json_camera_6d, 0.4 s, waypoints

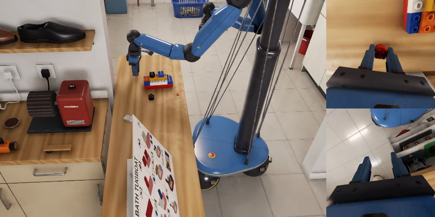R 268 -425 1927, 0 75 67, -22 65 -73, 50. L -156 -210 1729, -1 75 67, -19 65 -73, 30. Base. Camera 1034, 0 -75 -67
{"right": {"position": [0.268, -0.425, 1.927], "rotation": [0.974, 0.149, -0.168, -0.225, 0.648, -0.727], "gripper": 0.050}, "left": {"position": [-0.156, -0.210, 1.729], "rotation": [0.981, 0.134, -0.137, -0.191, 0.653, -0.733], "gripper": 0.030}, "base": [0.000, 0.000, 0.000]}

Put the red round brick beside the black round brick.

{"right": {"position": [0.268, -0.426, 1.927], "rotation": [0.974, 0.149, -0.168, -0.224, 0.649, -0.727], "gripper": 0.050}, "left": {"position": [-0.145, -0.201, 1.725], "rotation": [0.987, 0.104, -0.119, -0.158, 0.655, -0.739], "gripper": 0.001}, "base": [0.000, 0.000, 0.000]}
